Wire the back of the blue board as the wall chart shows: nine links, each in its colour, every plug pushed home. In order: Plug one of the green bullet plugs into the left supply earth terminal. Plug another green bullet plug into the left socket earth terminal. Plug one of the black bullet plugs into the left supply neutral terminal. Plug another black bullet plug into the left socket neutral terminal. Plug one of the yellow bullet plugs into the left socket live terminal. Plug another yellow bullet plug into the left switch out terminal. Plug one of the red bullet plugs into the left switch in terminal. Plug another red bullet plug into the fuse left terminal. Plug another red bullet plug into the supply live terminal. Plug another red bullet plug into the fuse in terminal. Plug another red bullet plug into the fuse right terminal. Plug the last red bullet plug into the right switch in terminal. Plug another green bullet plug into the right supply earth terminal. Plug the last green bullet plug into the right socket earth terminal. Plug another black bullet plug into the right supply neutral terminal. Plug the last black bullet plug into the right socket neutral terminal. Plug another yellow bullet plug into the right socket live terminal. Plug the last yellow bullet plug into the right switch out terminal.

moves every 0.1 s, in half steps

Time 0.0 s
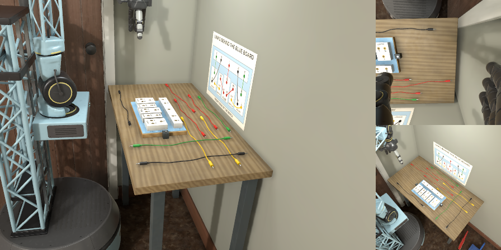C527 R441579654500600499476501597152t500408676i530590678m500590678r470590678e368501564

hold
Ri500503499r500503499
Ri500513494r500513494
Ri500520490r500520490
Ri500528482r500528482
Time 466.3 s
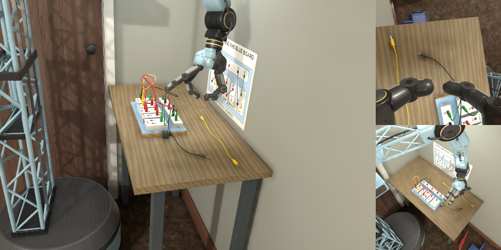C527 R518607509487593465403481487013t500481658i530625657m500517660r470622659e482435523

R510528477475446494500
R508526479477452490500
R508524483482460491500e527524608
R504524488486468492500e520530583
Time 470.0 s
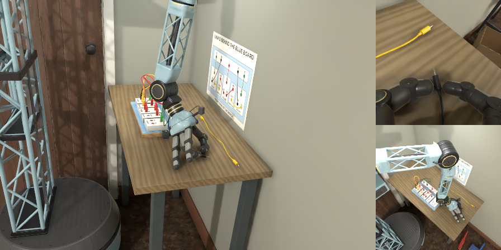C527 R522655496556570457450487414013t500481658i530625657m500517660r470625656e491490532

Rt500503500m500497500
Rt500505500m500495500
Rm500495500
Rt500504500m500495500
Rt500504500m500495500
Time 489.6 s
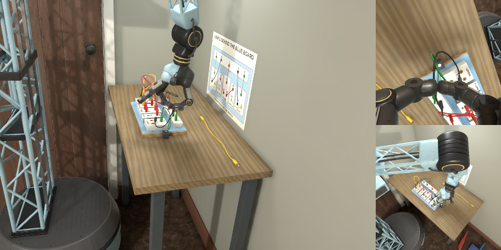C527 R492622524486599504404486524000t500488658i530615665m500507660r470615665e470445494

R500482500i500502498r500496503
R503468500
R504458498
R508446496t500501499i500505496
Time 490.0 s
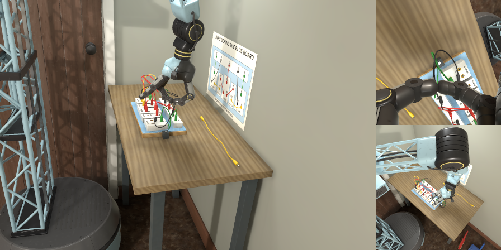C527 R492616524486599504404486524000t500488658i530612668m500507660r470611668e468440493

R511442496m500497498
R513446492
R515456494m500498498
R511476496m500498499
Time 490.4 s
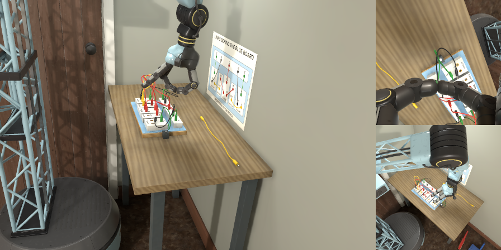C527 R495604522487599504404486524000t500487658i530612668m500507660r470611668e463431491

R503492500
hold
hold
R498514506500498500500t500501499i500503497m500498499
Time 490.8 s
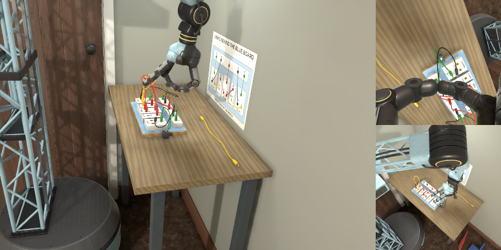C527 R496603522486599504404486524000t500487658i530612668m500507660r470611668e462431490

R496528512500494500500t500498500i500507494m500503500r500504497
R496542519500492500500t500492500i500509493m500510500r500510493
R496548522498490499500t500490500i500509493m500513500r500513490
R495552524498488499500r500510492
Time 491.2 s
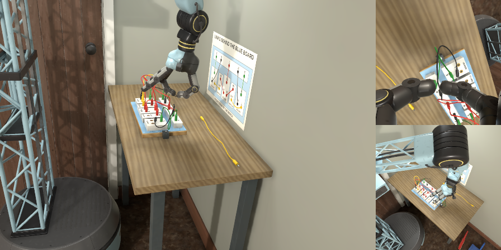C527 R495610525486599503403486519006t500484658i530615666m500512660r470618663e467437494

R496548522500490500500i500505496
R498536516500492500500i500505496r500503497
R498522509i500505496
R498510506i500505495
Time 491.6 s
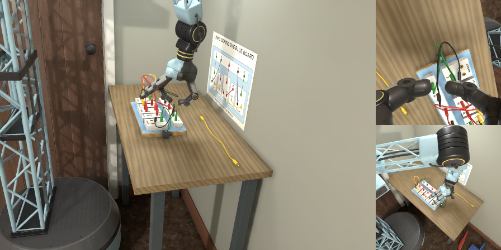C527 R494620529486599502402486512020t500477657i530621661m500520660r470623659e472443498

Ri500504496r500503497
R500500500500498500500i500504496
Rt500501500
R500500500500500500500
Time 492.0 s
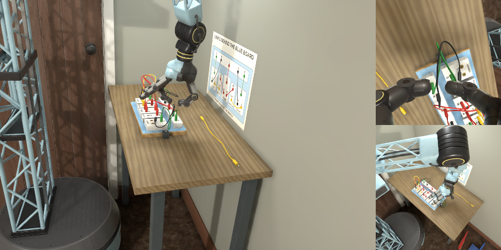C527 R494620529486599502402486512020t500477657i530621660m500521660r470622659e473444498

hold
R500508500
R500518500
R500524500i500505496
R500522500
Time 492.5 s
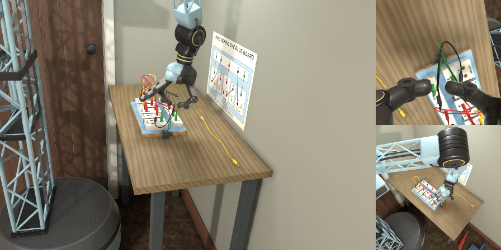C527 R494624529486599502402486512020t500478657i530622660m500521660r470622659e474447499

R499516502
R500510500i500501499
hold
R500502500
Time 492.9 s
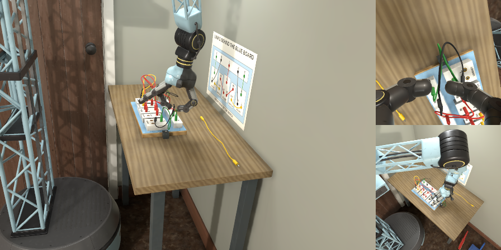C527 R494626529486599502402486512020t500478657i530625656m500521660r470622659e475449499

hold
hold
Rt500501500m500498500r500503498
Rt500504500m500495500
hold
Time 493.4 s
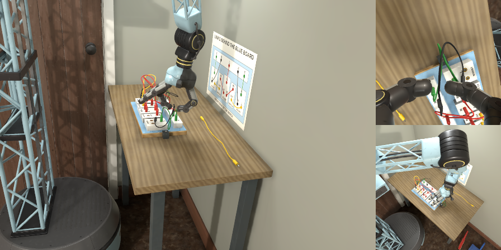C527 R494626530486599502402486512017t500479657i530625656m500519660r470623658e475449499

Rt500504500m500495500
Rt500503500m500495500
Rt500503500m500495500
Rt500503500m500495500
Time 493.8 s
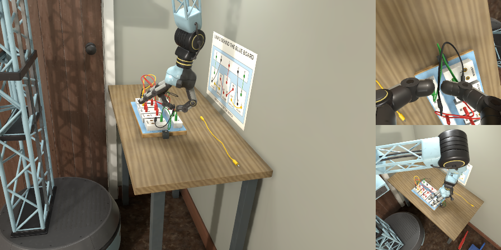C527 R494626530486599502402486512009t500482658i530625656m500514660r470624657e475449499

Rt500504500m500495500
Rt500504500m500495500
Rt500504500m500495500
Rt500504500m500495500
Rt500505500m500494500
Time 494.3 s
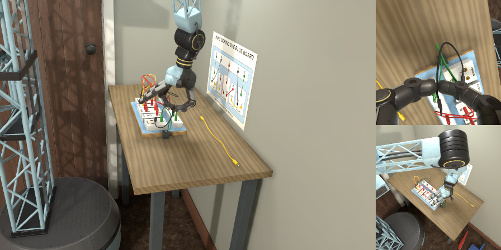C527 R494626530486599502402486512000t500486658i530625656m500508661r470625657e475449499

Rt500502499m500498499
Rt500504497i500498502m500494496r500499501
Rt500506496i500494505m500490494r500494505
Rt500508495i500493506m500487492r500493506
Ri500493506m500488493r500492506
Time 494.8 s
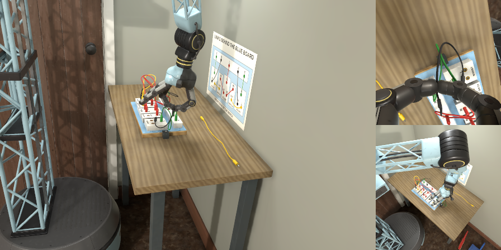C527 R494626530486599502402486512000t500488658i530620661m500506660r470620660e475449499

Ri500492506r500492506
Ri500492506r500492506
Ri500492506r500492505
Ri500492505r500492505
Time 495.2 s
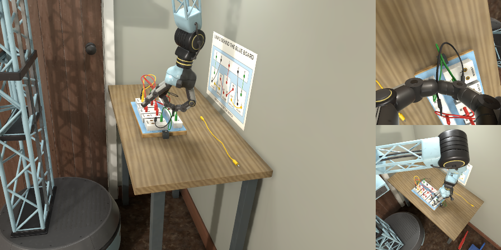C527 R494626530486599502402486512000t500488658i530612667m500506660r470611667e475449499

Ri500492505r500492505
R500498500i500495503r500492505
R500494500i500495503r500492505
R500490500i500495502r500492504
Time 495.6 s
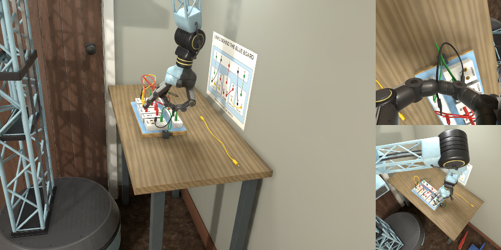C527 R494626530486599502402486512000t500488658i530604672m500506660r470602673e475448499

R497482498i500496502
R496472495i500497501r500496502
R494458491i500496502r500497501
R491448486
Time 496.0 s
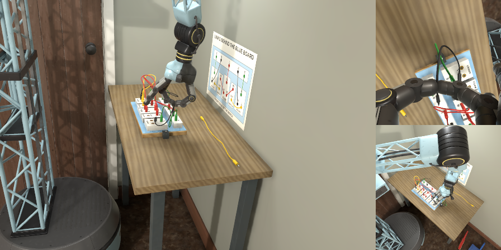C527 R493620529486599502402486512000t500488658i530599674m500506661r470596676e473443498

R487438480i500496502
R488430473
R489426472
R490432477t500507496i500498500
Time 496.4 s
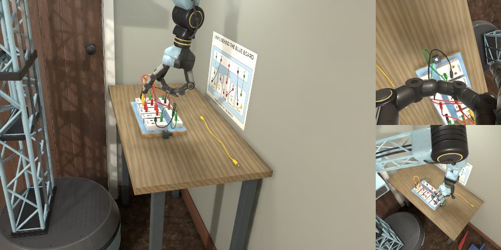C527 R491606524487599502402486512000t500488658i530596676m500505660r470594676e465430494

R494436481
R499440482t500506497i500500499m500493495r500501500
R503448482i500503499r500503499
R508460486
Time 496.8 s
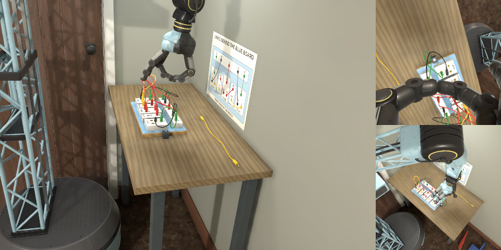C527 R491593520487599502402486512000t500488658i530595676m500506660r470595676e456420491

R509474492i500498501r500497501
R506484495t500502499i500497501m500498499r500498501
Rt500501499i500504498r500505498
R501498498i500510495m500499498r500510495
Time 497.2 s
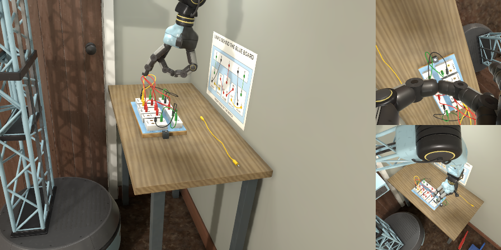C527 R492589519486599502402486512000t500488658i530595676m500507661r470596676e453418490

Ri500512494m500498498r500511494
Ri500510495r500509495
R500502503t500501499r500506496e508498499
R503508510500494500500t500497499i500507496m500502499r500507495e518502506
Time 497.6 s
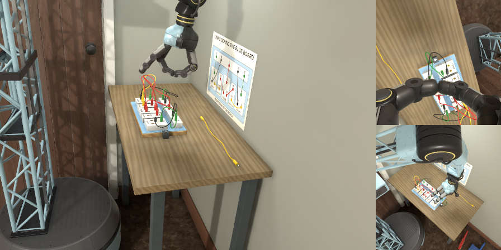C527 R492589519486599502402486512000t500488658i530608669m500508660r470607670e454418489

R506518519500488500500t500491500i500512492m500510500r500512491e525510516
R505534536500484500500t500487501i500514489m500514500r500516489e534524525
R509544552500484500500t500490500i500512490e546534535
R511560558498486499500t500494500e559546544
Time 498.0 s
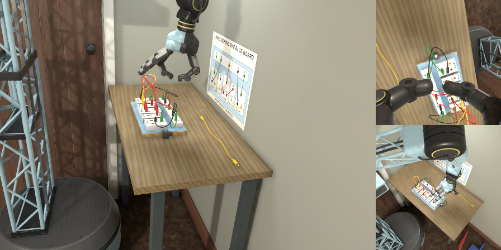C527 R494595526486599501401486501018t500478658i530621660m500519660r470622659e461423494

R512574561498486499500r500503498
R508578549500486500500
R506576535500486500500
R504572518t500501500
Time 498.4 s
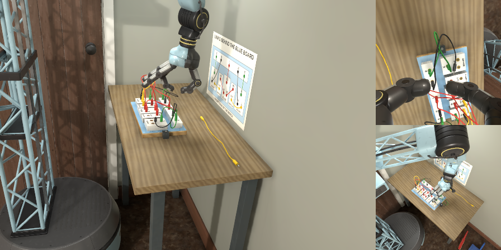C527 R495612536485599499402485491023t500476658i530625657m500522660r470625657e474437503

R501566508500496497500m500499500
R502556504
R500546500
R500536500
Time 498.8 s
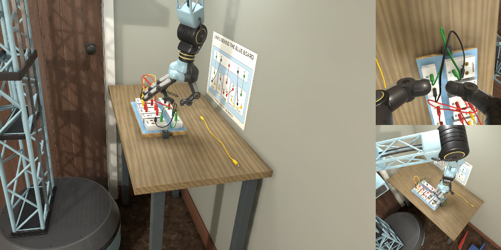C527 R496625538486599499402486489021t500477658i530625657m500521660r470625657e479447506

R498526499
R500516500
R500508500
hold
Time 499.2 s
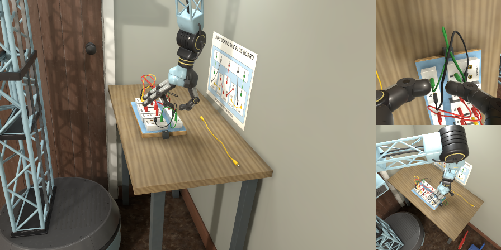C527 R496629537486599499402486489021t500477658i530625657m500521660r470625657e480451507

R500500500
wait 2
Rt500503500m500497500
Rt500504500m500495500
Rt500504500
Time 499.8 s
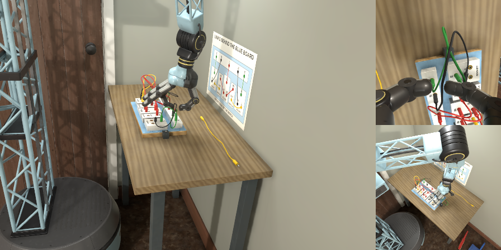C527 R496629537486599499402486489017t500478658i530625657m500519660r470625657e480451508

Rt500504500m500495500
Rt500503500m500495500
Rt500503500m500495500
Rt500504500m500495500
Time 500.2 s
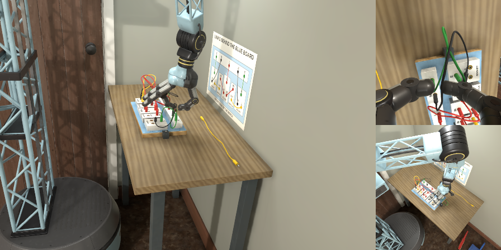C527 R496629537486599499402486489007t500482658i530625657m500512660r470625657e480451508

Rt500504500m500495500
Rt500504500m500495500
Rt500504500
Rt500504500m500495500
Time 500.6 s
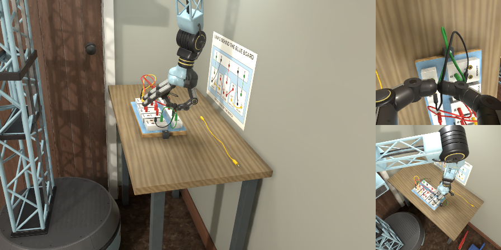C527 R496629537486599499402486489000t500487658i530625657m500508660r470625657e480451508

Rt500505500m500495500
Rt500505500
Rt500506499
hold
Rt500502498m500499498
R500498500t500501498
R500492500i500500501r500499501
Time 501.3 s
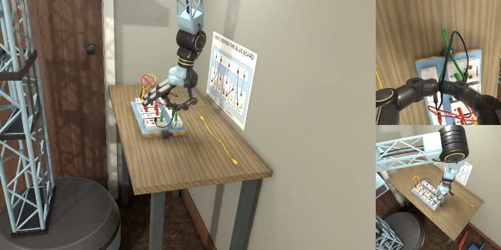C527 R496629537486599499402486489000t500489659i530625657m500509661r470625657e480451508

R498480499t500502498i500497502m500496497r500498502
R498468496t500505497i500494505m500490495r500496503
R497454490t500511493i500494505m500481489r500494505e478464476
R495440484t500516489i500496503m500474482r500493506e470454470
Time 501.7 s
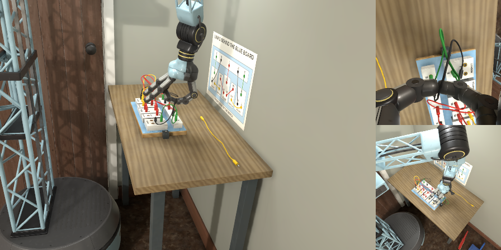C527 R495620536487599499401487489000t500489658i530615665m500506660r470620661e478445506

R493428472i500496503r500492506
R491422468i500496503r500492506
R492422464i500497502r500492506
R491424458r500492505
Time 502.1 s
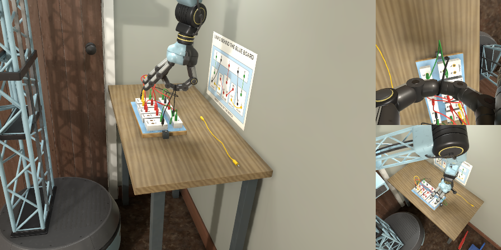C527 R494606530487599498401487489000t500490658i530609670m500506660r470612667e469431499

R494430461i500499500r500492505
R498438463r500495503
R500452470r500495503
R502468477r500495503
